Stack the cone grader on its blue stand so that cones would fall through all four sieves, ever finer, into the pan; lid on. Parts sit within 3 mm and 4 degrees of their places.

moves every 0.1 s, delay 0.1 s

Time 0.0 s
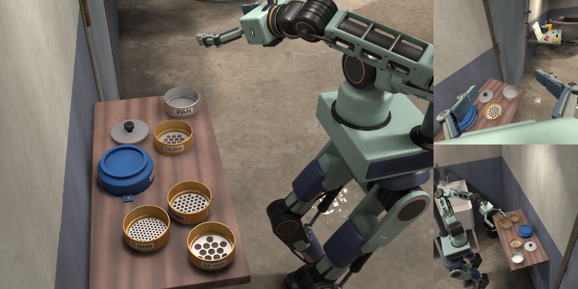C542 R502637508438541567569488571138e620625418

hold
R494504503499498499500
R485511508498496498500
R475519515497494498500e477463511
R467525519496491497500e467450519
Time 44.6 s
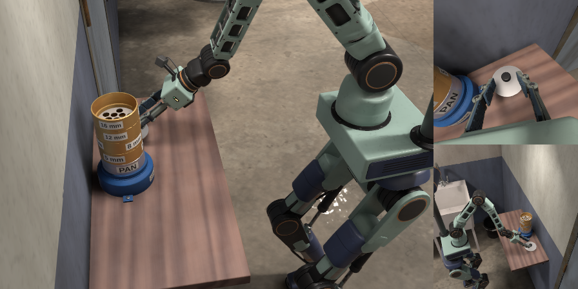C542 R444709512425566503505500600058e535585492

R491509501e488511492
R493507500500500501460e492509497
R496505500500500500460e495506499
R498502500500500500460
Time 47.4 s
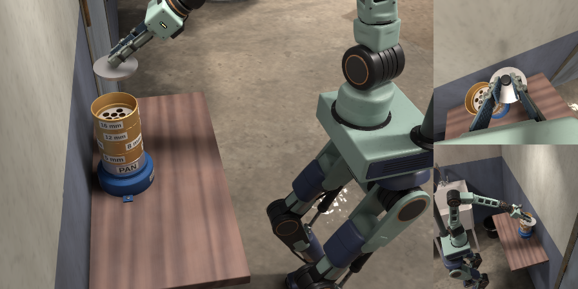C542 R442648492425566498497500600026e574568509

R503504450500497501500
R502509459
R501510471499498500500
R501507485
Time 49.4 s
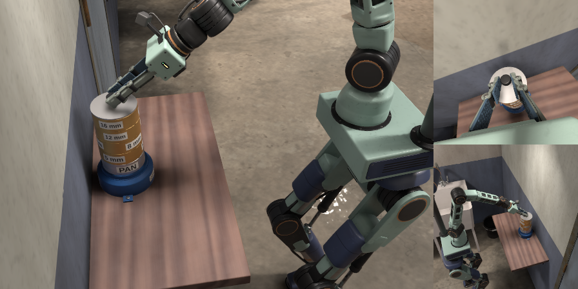C542 R444659470425566494493501600030e567569503

hold
hold
hold
R502498501500500500512
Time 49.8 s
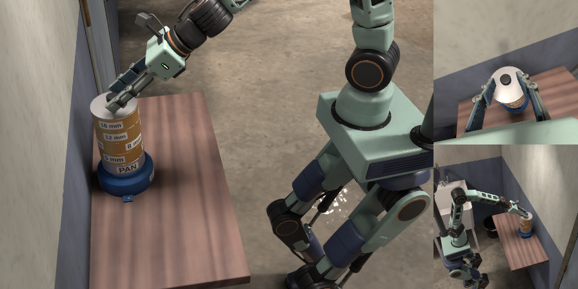C542 R444660470425566494493501600057e567569503

R510489501
R517481501
R513485500
Re508498493
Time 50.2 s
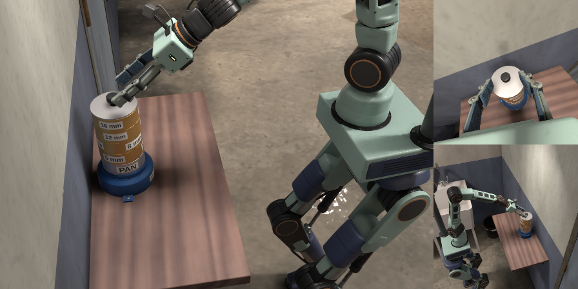C542 R449654470425566494493501600069e573567500

R499501500
Re501499494
hold
hold
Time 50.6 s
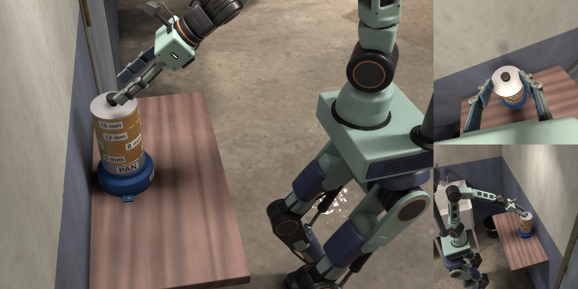C542 R449654470425566494493501600069e575567498

Re501500495
hold
hold
Re502500496
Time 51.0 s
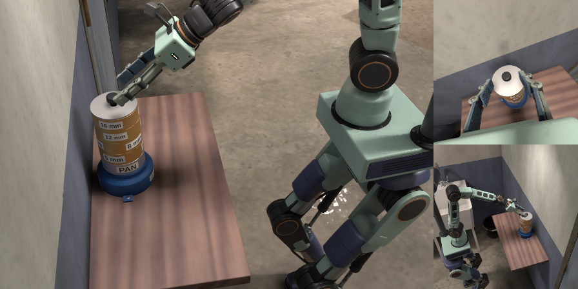C542 R449654470425566494493501600069e576566496

hold
hold
Re501500496
hold
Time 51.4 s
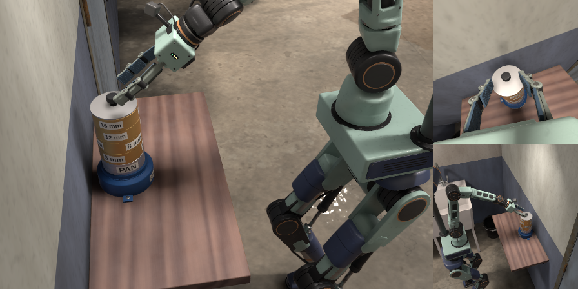C542 R449654470425566494493501600069e576567495

hold
Re501500496
hold
hold
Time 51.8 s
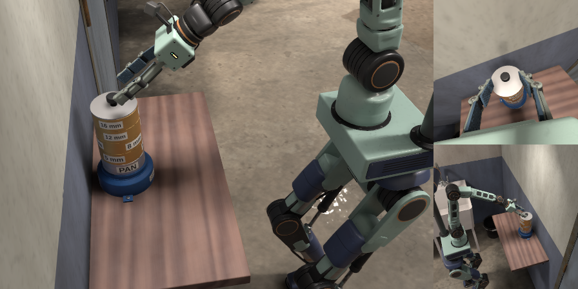C542 R449654470425566494493501600069e577567493

Re501500495
hold
R511494499500500500508
R529483503
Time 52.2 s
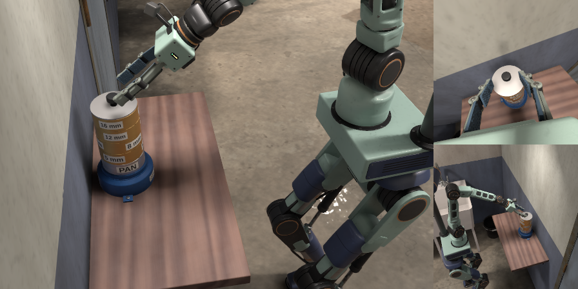C542 R449654470425566494493501600069e577567492

R537478503e537497532
R532483501e529500530
R519493499e517501519
R507498501
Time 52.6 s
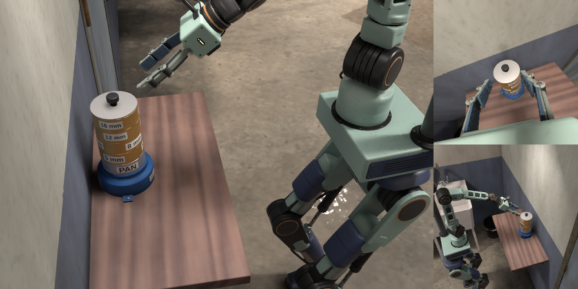C542 R463646471425566494493501600077e590566503

hold
hold
hold
hold
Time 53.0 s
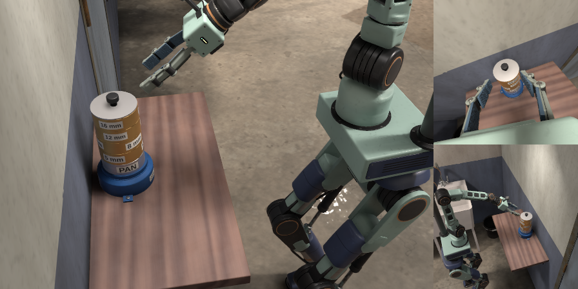C542 R464646471425566494493501600077e592566505

hold
hold
hold
hold
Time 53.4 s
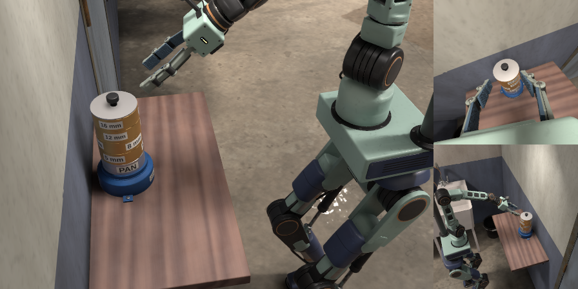C542 R464646471425566495493501600077e592566505

hold
hold
hold
hold
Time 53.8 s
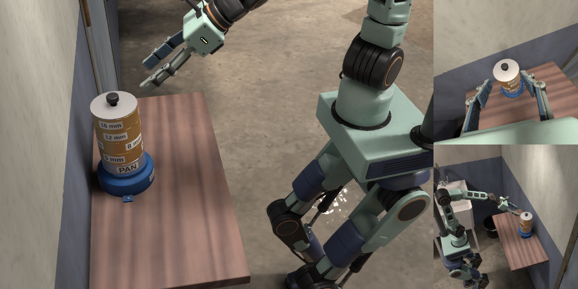C542 R464646471425566495493501600077e592566505

done
